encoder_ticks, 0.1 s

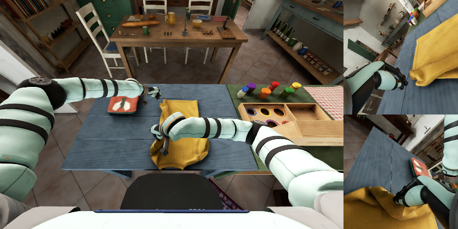R joints 54 25 -66 120 64 -95 69, 335 65 892, -5 -6 -100, 58 81 -8, 0, tips 11 38 104, 18 36 103, 2 42 106. L joints 81 43 -99 74 94 -13 4, 612 99 860, 14 -11 -98, -65 74 -18, 0, tips 12 -46 102, 20 -38 100, 2 -42 106. Torso joints 277. Base. Head 0 50. Camera 126 10 1394, 56 -1 -83, 0 -100 1
2665,2327,1294,3413,2773,970,2833,0,11,38,104,18,36,103,2,42,106,2973,2538,916,2892,3113,1896,2095,0,12,-46,102,20,-38,100,2,-42,106,277,0,0,2048,2048,2616

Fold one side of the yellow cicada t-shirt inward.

2666,2314,1294,3417,2750,971,2840,0,19,73,80,14,15,90,5,26,97,2955,2543,954,2876,3183,1852,2006,0,9,-38,104,21,-42,102,2,-41,105,277,0,0,2048,2047,2617
